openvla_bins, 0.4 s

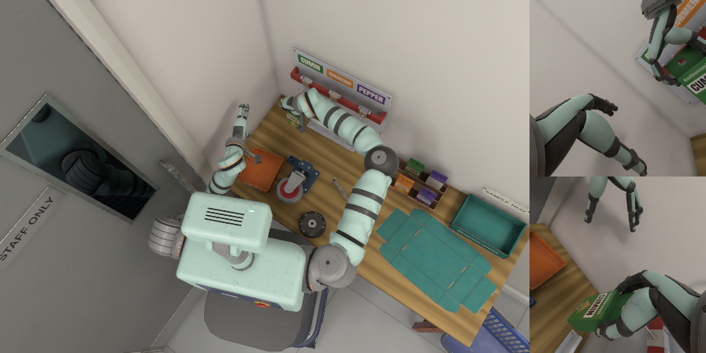R 100 -225 1472, 25 19 95, -81 -50 32, 51, tips 13 5 105, 18 68 105, 3 68 105. L -63 -192 1460, 17 -35 92, 2 94 35, 81, tips 13 10 103, 18 -89 104, 3 -90 105. Base. Camera 2406, -15 -34 -93

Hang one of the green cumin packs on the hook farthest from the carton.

118 118 133 128 128 128 116 128 128 128 128 128 128 128 128 128 128 128 128 128 128 128 255 128 128 128 128 128 128 128 128 128 128 128 128
